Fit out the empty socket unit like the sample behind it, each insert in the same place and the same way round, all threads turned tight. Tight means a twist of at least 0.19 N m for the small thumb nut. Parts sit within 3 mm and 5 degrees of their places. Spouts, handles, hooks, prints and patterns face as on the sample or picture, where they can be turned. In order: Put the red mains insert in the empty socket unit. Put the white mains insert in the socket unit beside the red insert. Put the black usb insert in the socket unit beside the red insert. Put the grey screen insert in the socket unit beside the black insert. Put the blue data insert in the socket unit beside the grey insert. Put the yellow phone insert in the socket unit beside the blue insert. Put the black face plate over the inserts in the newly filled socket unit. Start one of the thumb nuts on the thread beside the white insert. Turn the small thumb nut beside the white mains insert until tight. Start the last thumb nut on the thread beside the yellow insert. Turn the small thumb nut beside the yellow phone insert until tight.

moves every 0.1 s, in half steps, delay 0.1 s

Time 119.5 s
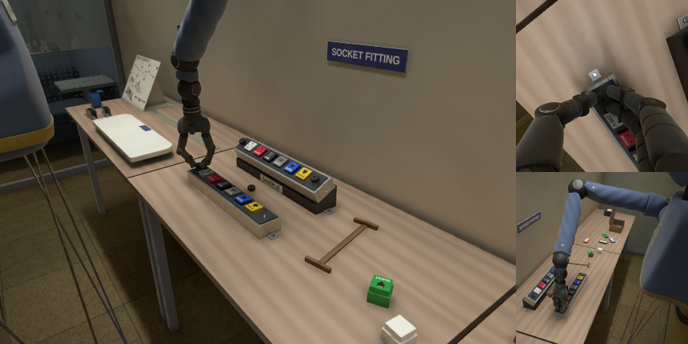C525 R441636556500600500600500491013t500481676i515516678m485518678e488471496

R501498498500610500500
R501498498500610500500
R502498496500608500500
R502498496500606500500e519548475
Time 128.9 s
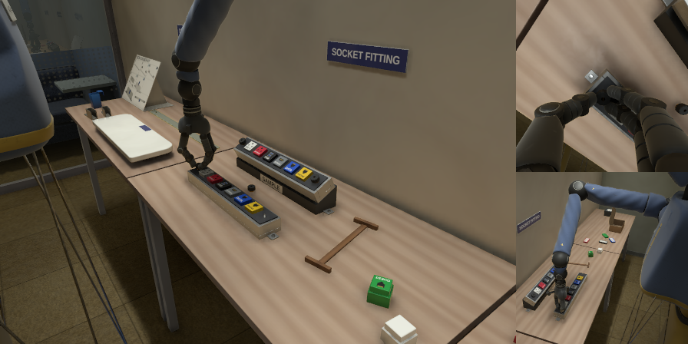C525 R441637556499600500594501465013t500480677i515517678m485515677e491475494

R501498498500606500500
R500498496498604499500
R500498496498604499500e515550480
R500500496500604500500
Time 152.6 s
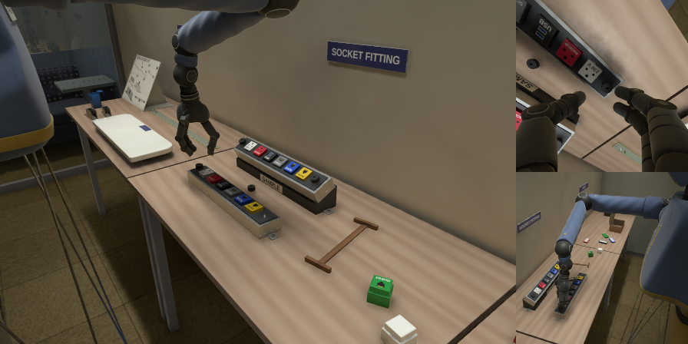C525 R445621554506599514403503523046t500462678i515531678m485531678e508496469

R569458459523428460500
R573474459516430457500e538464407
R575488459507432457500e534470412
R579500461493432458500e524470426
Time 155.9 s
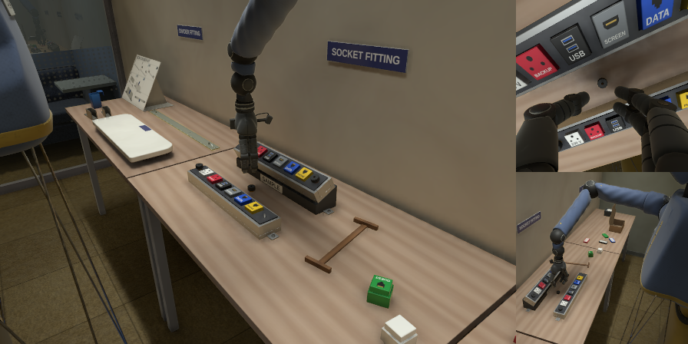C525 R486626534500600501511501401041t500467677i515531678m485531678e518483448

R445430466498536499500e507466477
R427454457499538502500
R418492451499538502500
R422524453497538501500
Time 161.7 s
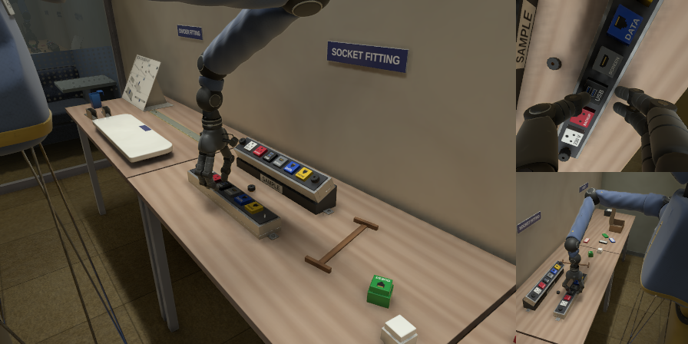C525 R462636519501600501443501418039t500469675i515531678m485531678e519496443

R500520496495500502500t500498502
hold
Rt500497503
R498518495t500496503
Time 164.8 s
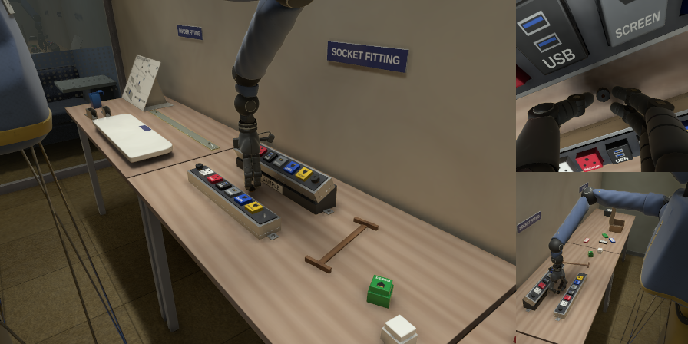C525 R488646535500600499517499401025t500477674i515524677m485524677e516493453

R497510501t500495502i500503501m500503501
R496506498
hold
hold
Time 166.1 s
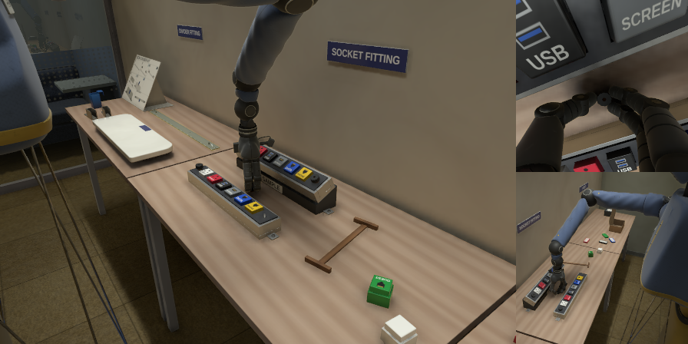C525 R488649535500600500517500401018t500480677i515521678m485521678e516495453

Rt500508497i500494498m500496498
Rt500515495i500490497m500492497
Rt500513495
Rt500512495i500489497m500491497
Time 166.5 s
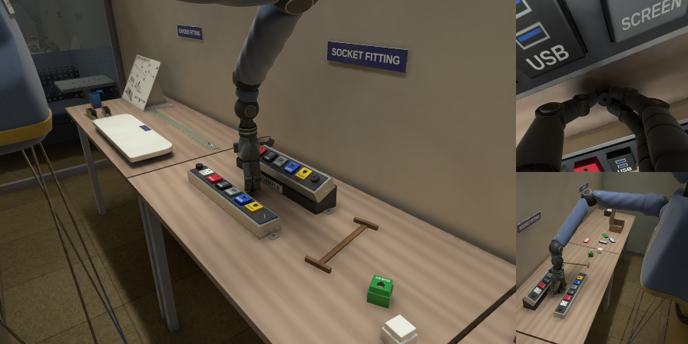C525 R488649535500600500517500401015t500482676i515520678m485519677e516495453

hold
Ri500489496
hold
R497496501
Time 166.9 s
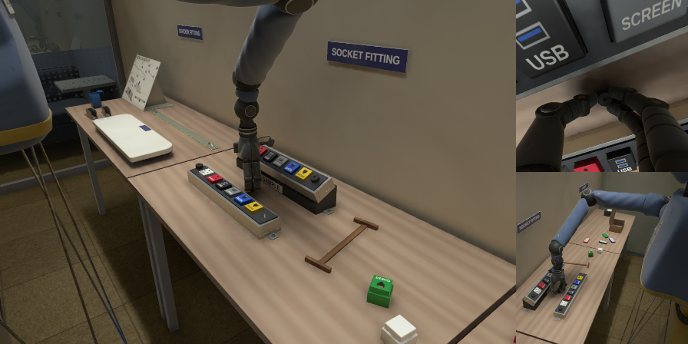C525 R488649535500600500517500401014t500483676i515520678m485519677e516495453

R497486501
R498470499503498499500t500513495i500488496m500490497
R496444498506496496500e512460481
R498422495510490491500m500490496e515442469
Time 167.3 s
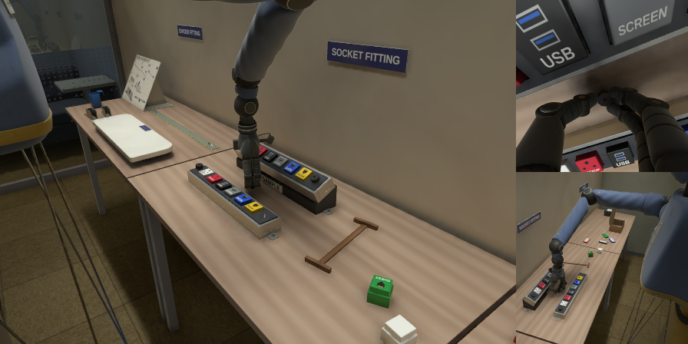C525 R488645535501600501518501402014t500483676i515520678m485519677e516494452

R497406486518482482500t500515494i500487495m500489496e521430450
R498398478526472474500t500517493i500485494m500488495e523422429
R497410455526464468500e523432418
R503412441523458464500e523444401
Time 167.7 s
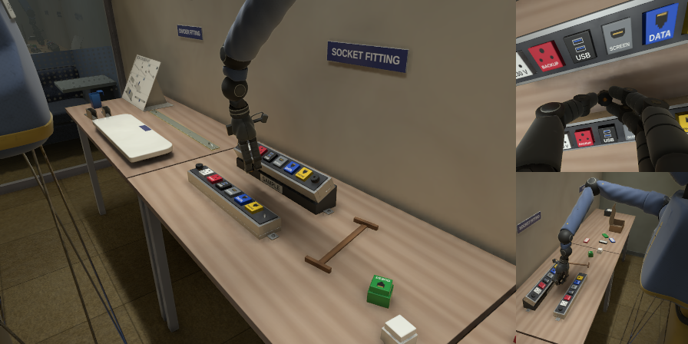C525 R488626531514598517534512407014t500483676i515520678m485518677e520479443

R505430424515456463500e524482382
R507454410506458464500e522514377
R512470403496460468500e517530375
R513486399486460475500e512540371
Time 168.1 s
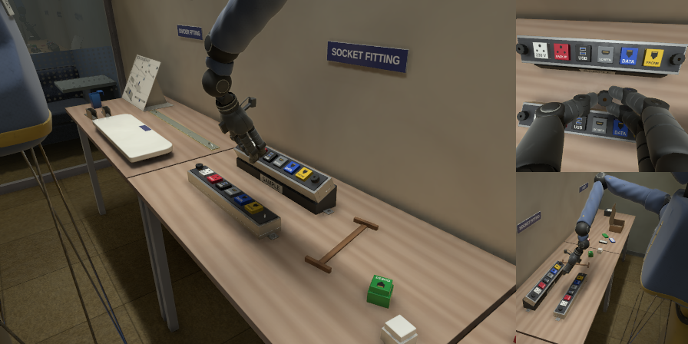C525 R490612515530589533563507423014t500483676i515520677m485518677e525472420

R514496398478460480500e508538380
R513502395474460485500e502520390
R512510397468460493500e494522394
R514518402464458503500e494512404
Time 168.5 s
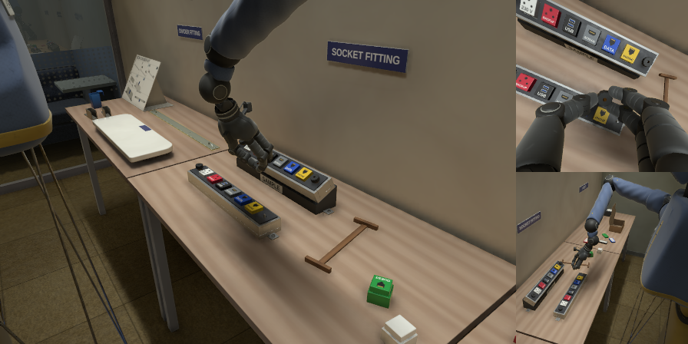C525 R494612493533590529583487446014t500483676i515520677m485518677e526478396

R516534407460458514500e495506429
R516548420460458523500e496498457
R511564446465462527500
R507570473473468528500
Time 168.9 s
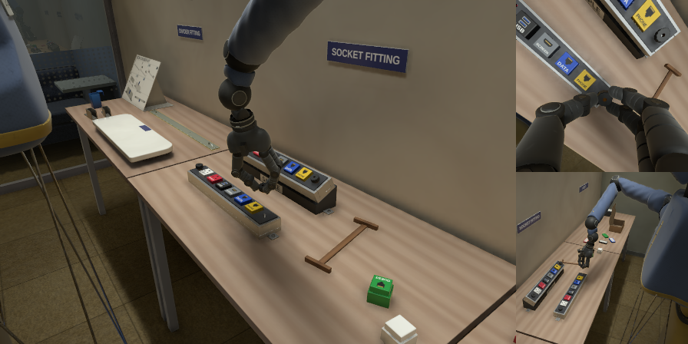C525 R497620474516598511597487478014t500483676i515520677m485518677e525479381

R502554490482476523500
R501532498487486516500
R497514501493494508500
R496506500
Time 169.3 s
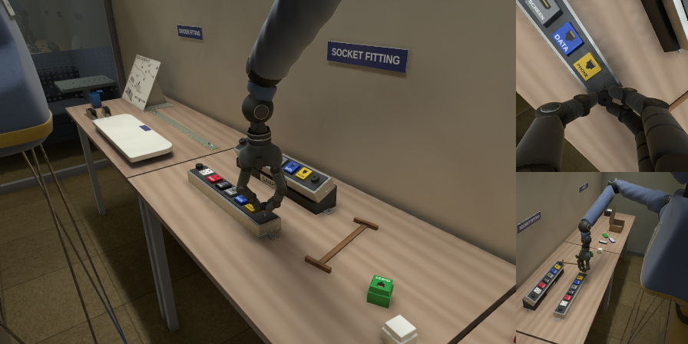C525 R497631472500600500600500494014t500483676i515520677m485518677e525483385

R496500498500500500500
hold
hold
R499498502
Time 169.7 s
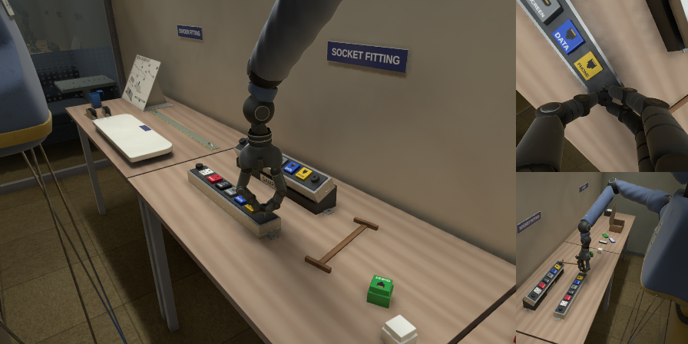C525 R497631471500600500600500494014t500483676i515520677m485518677e526484386

hold
hold
R498500506
R498502510
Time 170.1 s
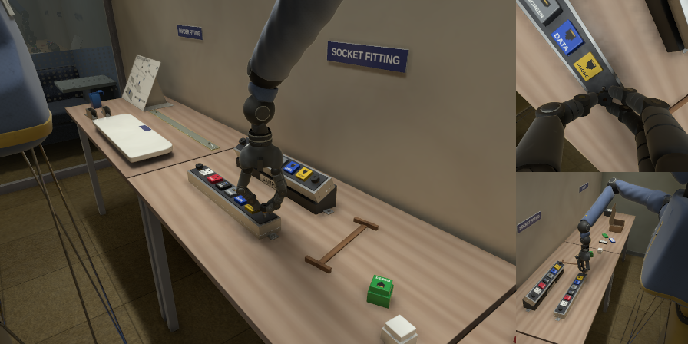C525 R497632472500600500600500494014t500483676i515520677m485518677e526484387

R497506512
R498508510
R497508507
R497508503
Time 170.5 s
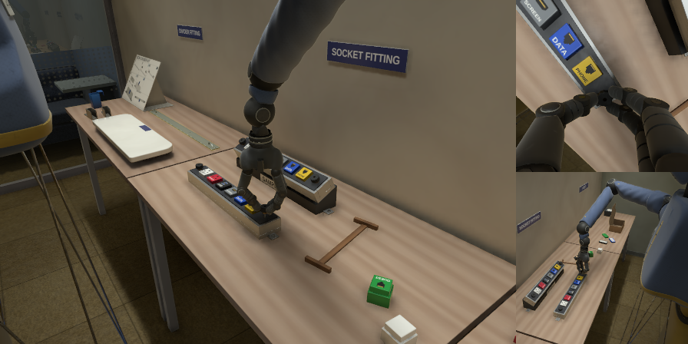C525 R497634474500600500600500494014t500483676i515520677m485518677e526485389

R497506501
R498506499
R498504499
R496504498
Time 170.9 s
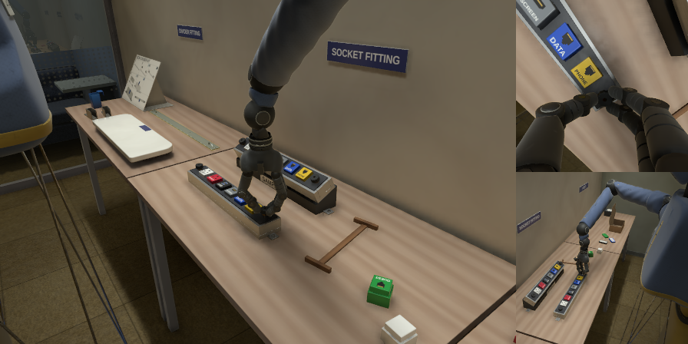C525 R497635474500600500600500494014t500483676i515520677m485518677e526486390

R496506498
hold
hold
hold
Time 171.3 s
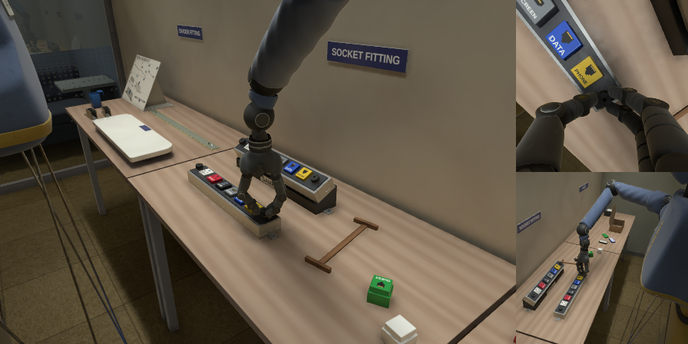C525 R497636474500600500600500494014t500482676i515519677m485518677e526487390

R499500502500528500500
R499500502500558500500
R499500502500580500500e497518490
R499500502500594500500
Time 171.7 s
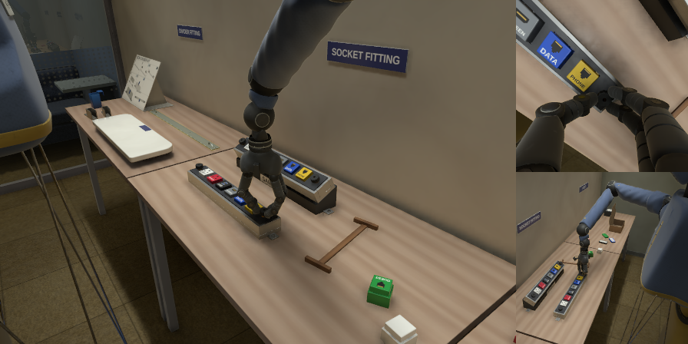C525 R497636474500600500595500468014t500482676i515519677m485518677e526489389

R501500503500600500500
R501500503500600500500
R501500503500600500500e496524488
R500500500500602500500
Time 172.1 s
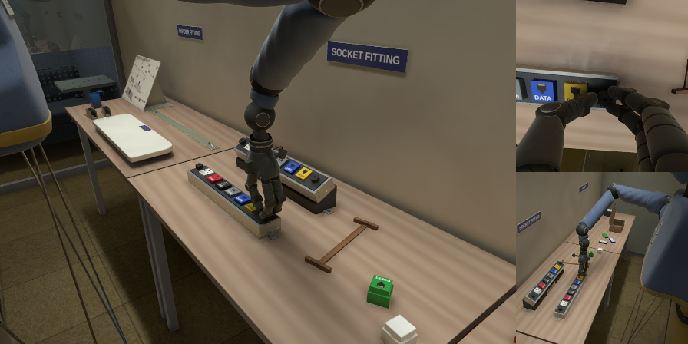C525 R497636475500600500551500414014t500482676i515519677m485518677e525493386

R500500500500602500500
R500500500500602500500e496518488
R501500498500600500500
R501500498500600500500
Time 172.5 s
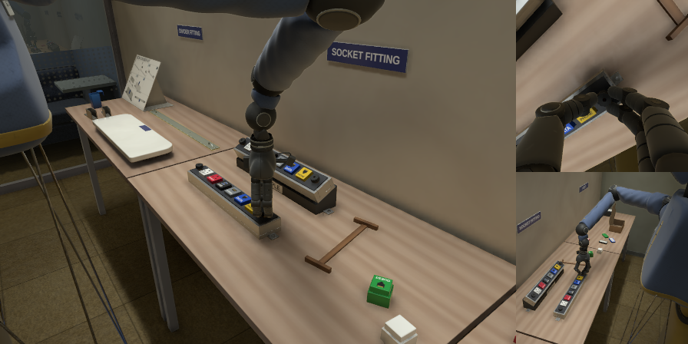C525 R498636475500600500480500402014t500482676i515519677m485518677e525497384

R501500498500602500500
R499500497500602500500e495522487
R499500497500600500500
R499500497500600500500
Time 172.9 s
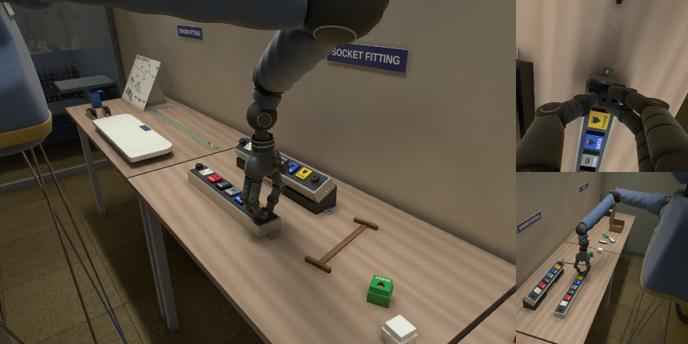C525 R499636475500600500420500440014t500482676i515519677m485518677e524501381

R498500495500602500500e495518487
R497500497500602500500
R497500497500600500500
R495500496500600500500
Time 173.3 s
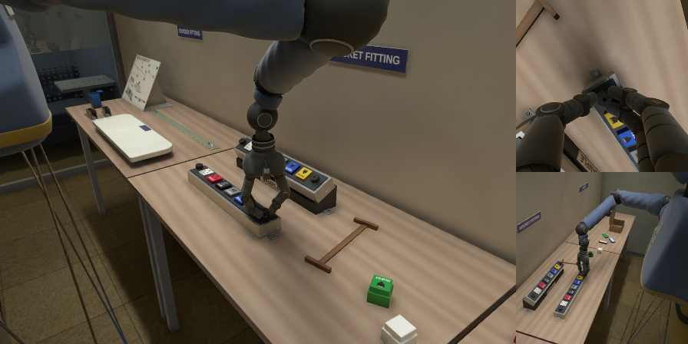C525 R499636474500600500400500508014t500482676i515519677m485518677e523504379

R495500496500600500500e495518487
R495500496500602500500
R494500498500602500500
R494500498500600500500e494518493
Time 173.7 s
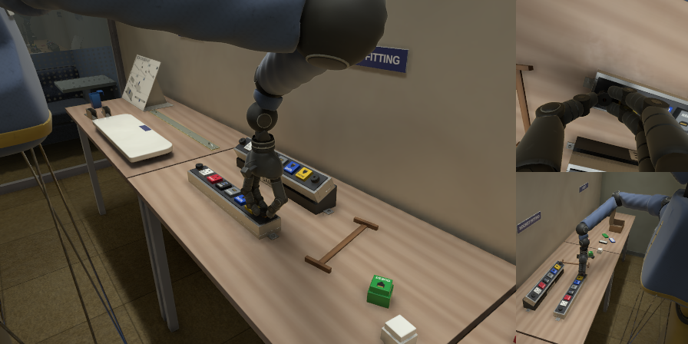C525 R499636473500600500431500572014t500482676i515519677m485518677e522508376

R494500498500600500500
R494500500500600500500
R494500500500602500500e494518493
R494500500500602500500
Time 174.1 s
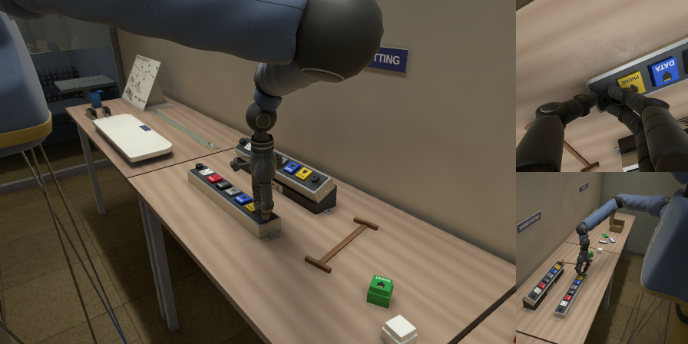C525 R498637473500600500496500600014t500482676i515519677m485518677e521512374

R495500502500600500500
R495500502500600500500e494518493
R495500502500600500500
R495500502500598500500e495512496
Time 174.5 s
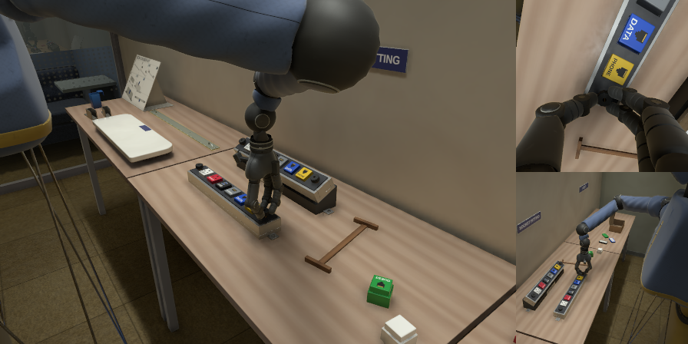C525 R498637473500600500563500577014t500482676i515519677m485518677e520515374

R497498503500588500500
R497496501501570498500
R497494501501540498500
R497492501
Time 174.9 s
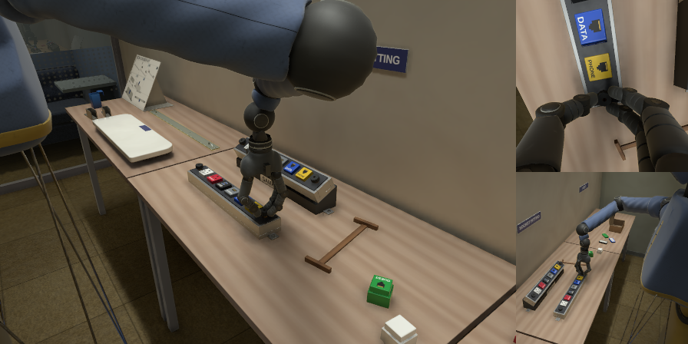C525 R497636473500600501595500531014t500482676i515519677m485518677e519518373

R498492499498502499500
hold
hold
R498492499500500500500t500512495i500490497m500492498
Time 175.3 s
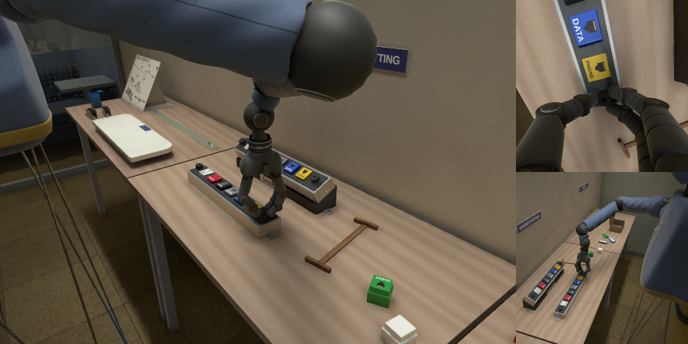C525 R497636474500600500596500529014t500482676i515519677m485518677e519518373

Rt500504499i500497499m500498499
Rt500499500i500501500m500501500
Rt500498500i500502500m500502500
Rt500497499i500503499m500503499
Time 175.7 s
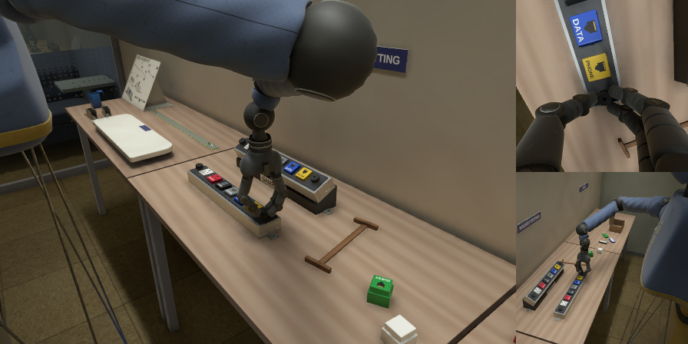C525 R497636473500600500596500528017t500480677i515521678m485520677e519518373

hold
Rm500501500
Rm500499500
R499496502500494500500
R499492502500470500500t500498500m500499500
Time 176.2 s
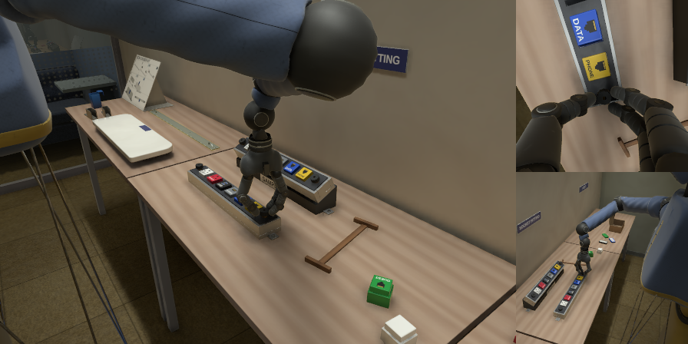C525 R497636473500600500596500528022t500478676i515523677m485521677e519517373

R501488503500444500500t500497501i500499501m500501501e510466506
R500490500500428500500m500502501e514452512
R500490500500420500500i500500501m500502501e510462508
R498494499500416500500e504480502
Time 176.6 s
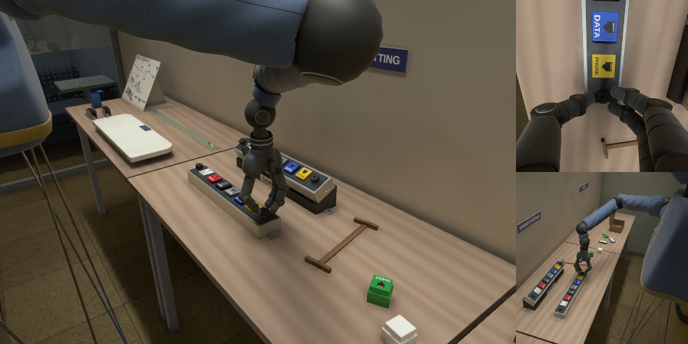C525 R498634474500600500580500559024t500476676i515523677m485522677e521512375

R497494501500410500500
R498498499500404500500
R498498499500400500500m500501500e503486503
R500498500498400499500
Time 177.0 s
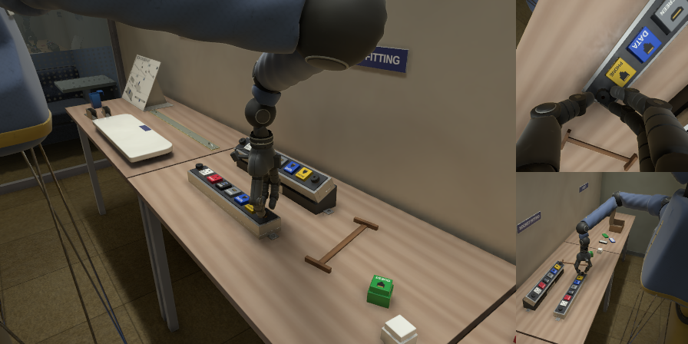C525 R498634473500600500528500596025t500475677i515523678m485523678e522508376

R498496504498400499500
R497496503500402500500e504484502
R497498501500402500500
R500496500500400500500
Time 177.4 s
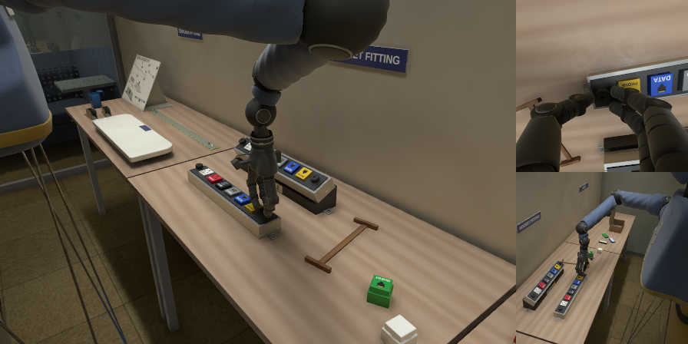C525 R498634474500600500457500590025t500475677i515523678m485523678e522505378

R497498501500400500500e503484508
R497498501500402500500
R497496503500402500500
R497496503500402500500
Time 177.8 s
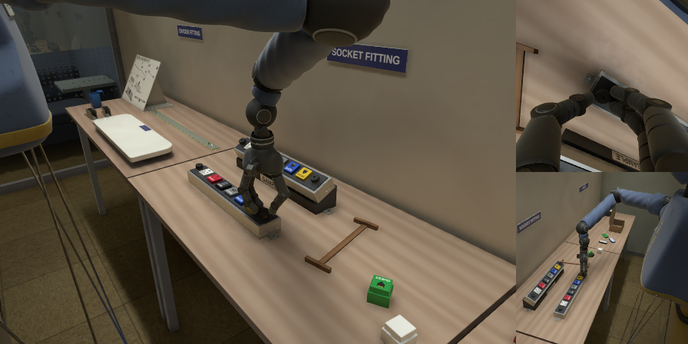C525 R499634474500600500405500530025t500475677i515523678m485523678e523501380

R497496503501406498500
R497498501501408498500
R497496501498404499500
R497496501498402499500
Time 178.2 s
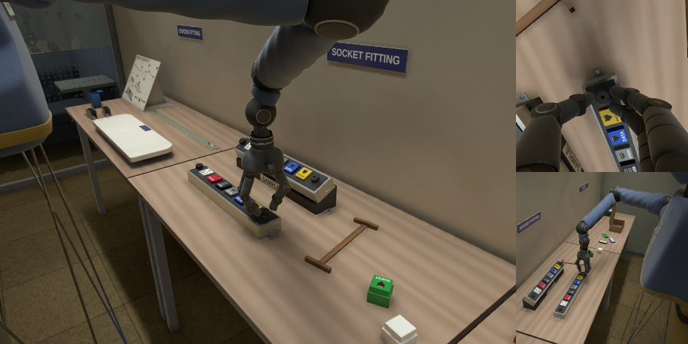C525 R498634474500600501404500471025t500475677i515523678m485523678e524499380

R495498502500400500500
R496498500500400500500e502484505
R497496501500402500500
R497496501500402500500
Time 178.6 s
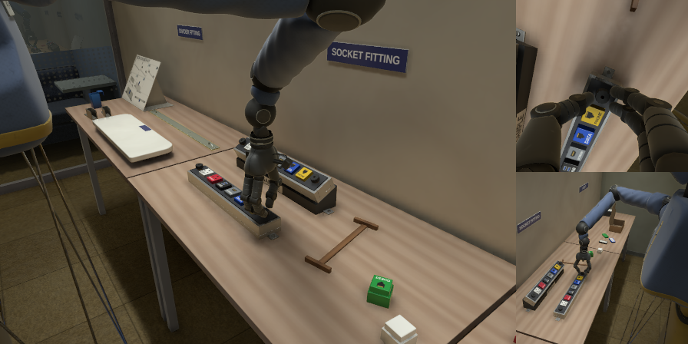C525 R498634474500600500448500415025t500475677i515523678m485523678e524496383

R496498500500400500500e503482510
R496498500500400500500
R496496500500400500500
R496496498500400500500e502478512
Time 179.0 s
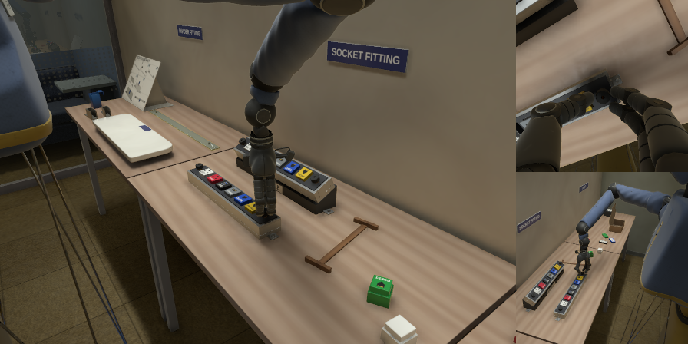C525 R498634474500600500518500402025t500475677i515523678m485523678e525492385

R498496499500402500500
R498498499500402500500
R496502498500400500500
R496504498500406500500e502484512
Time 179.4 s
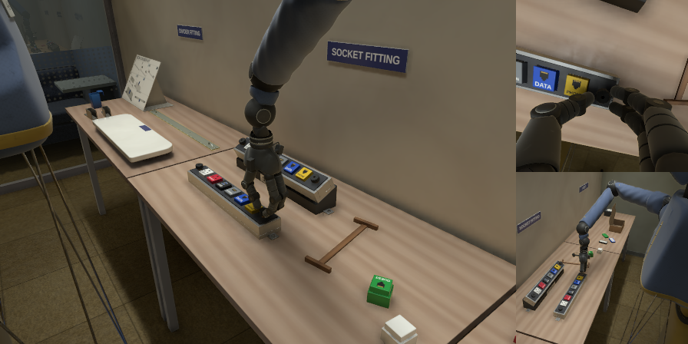C525 R498634474500600500578500438025t500475677i515523678m485523678e526488388

R496508498500420500500
R499506502501444498500
R497502501501474498500
R497496501500494500500
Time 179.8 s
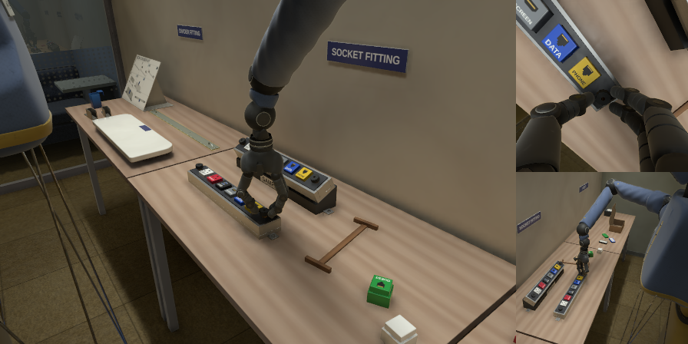C525 R498636474500600500600500491025t500475677i515523678m485523678e526485391

hold
hold
Rt500505500i500496500m500496500
hold
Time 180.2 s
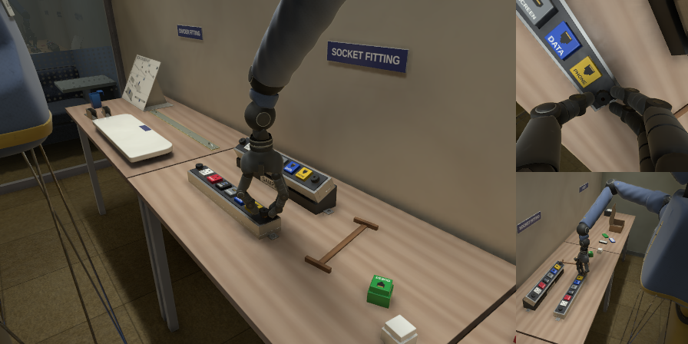C525 R498636474500600500600500494025t500476677i515523678m485523678e526485391

Rt500505500i500496500m500496500
Rt500500499i500496500m500496500
Ri500499500m500496500
Rt500502499m500501500
Rt500511497i500495498m500496498
Rt500518494i500489496m500490496
Rt500519492i500486495m500487495
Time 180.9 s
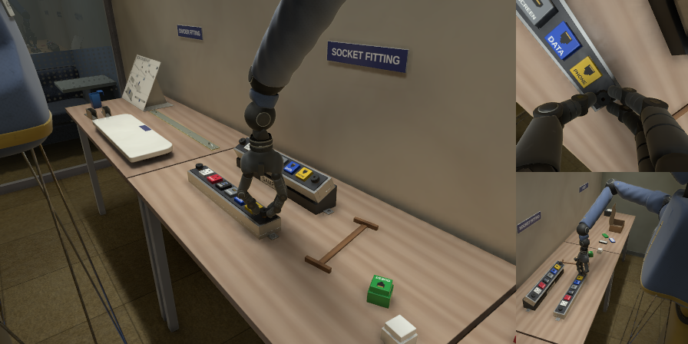C525 R497636474500600500600500494015t500481676i515519678m485518677e526485391

Rt500520491i500485494m500486494
R500498500500514500500t500520491i500485494m500485494
R500496500500540500500
R500496500500568500500m500486495
R500498500501588498500e497520486
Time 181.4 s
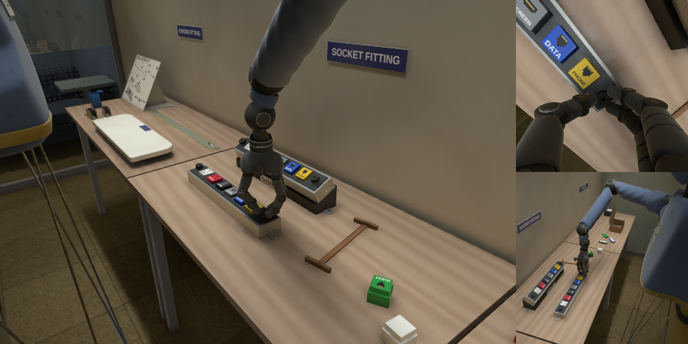C525 R497636474499600500598501481014t500481676i515518677m485517677e526486390

R500496500501598498500
R500496500500600500500
R500498500500600500500e497522486
R501498498500602500500
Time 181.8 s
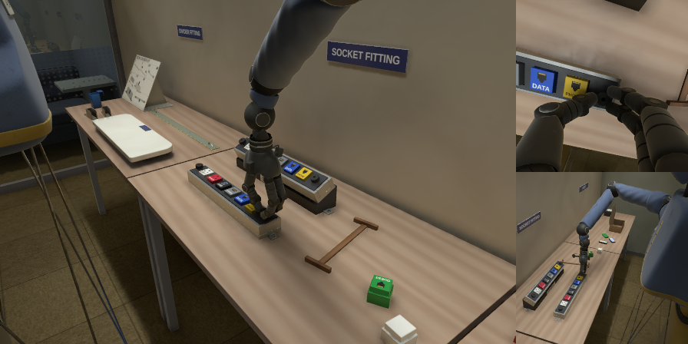C525 R498636474500600501565501424014t500481676i515518677m485517677e525491387

R499496497500602500500
R499496497500602500500
R499498497498600499500e497522486
R497496497498600499500
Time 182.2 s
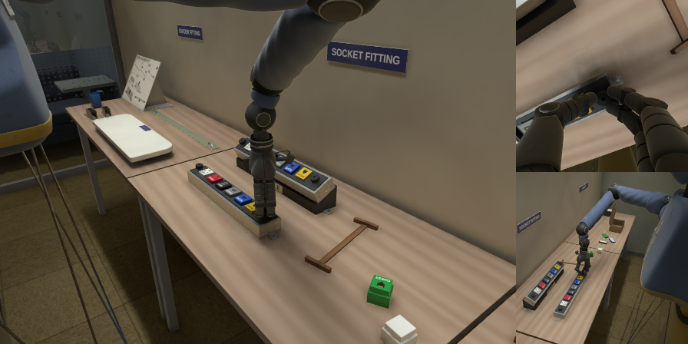C525 R498636474500600501498501400014t500481676i515518677m485517677e525495384

R497496497500600500500e496514488
R497498497500602500500
R496496494500602500500
R495496496500600500500
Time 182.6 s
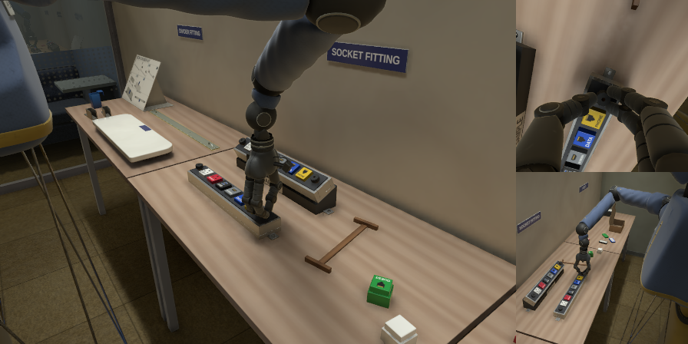C525 R498636474500600500432500426014t500481676i515518677m485517677e524499382

R495498496500600500500e496516488
R495496496500600500500
R495496496500600500500
R494498498500602500500
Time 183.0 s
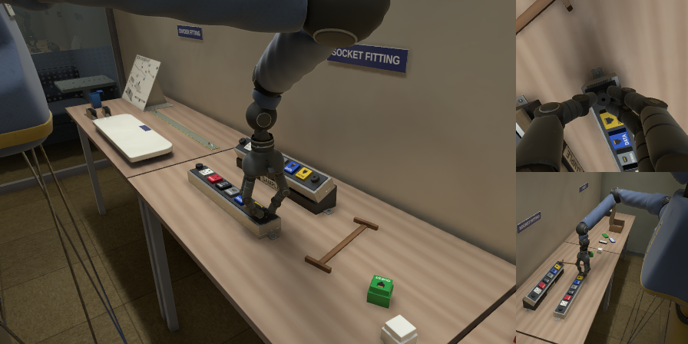C525 R499636474500600501400500499014t500481676i515517677m485517677e523504379

R494498498500602500500e495518491
R494496498499600502500
R494496498499600502500
R494498500500600500500e496516490
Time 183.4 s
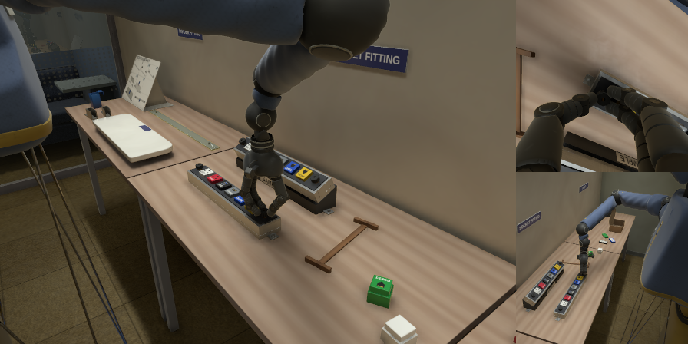C525 R499636474500600500419500559014t500481676i515517677m485517677e522506377

R494496500500600500500
R494496500500600500500
R494498500500600500500e495518491
R496496500500600500500
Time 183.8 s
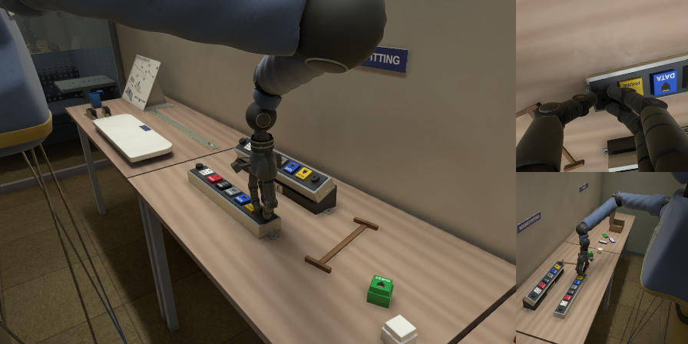C525 R498636473500600500478500598014t500481676i515517677m485517677e521510376

R496496500500600500500
R496498500500600500500e495514491
R497496501500600500500
R497496501500600500500
